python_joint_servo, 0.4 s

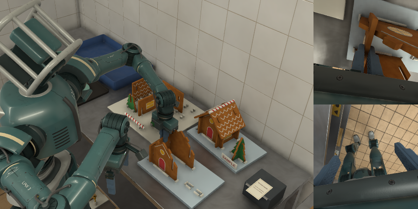R joints 104 38 -83 123 -72 97 -93, 336 -108 1170, 0 0 -100, 0 -100 0, 110. L joints 71 69 -84 117 -101 82 107, 385 300 979, 0 -1 -100, 85 -53 0, 8. Torso joints 496. Base. Camera 634 -852 2061, -19 77 -61, 97 26 2
right.servo_j([1.818, 0.662, -1.449, 2.140, -1.257, 1.689, -1.631])
right.gripper.move(0.110)
left.servo_j([1.240, 1.199, -1.471, 2.040, -1.766, 1.438, 1.862])
left.gripper.move(0.008)
torso.move(0.496)
base.move(0.000, 0.000, 0.000)

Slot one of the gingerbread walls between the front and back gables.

right.servo_j([1.820, 0.661, -1.448, 2.139, -1.255, 1.691, -1.631])
left.servo_j([1.222, 1.195, -1.478, 2.033, -1.783, 1.419, 1.863])
torso.move(0.495)
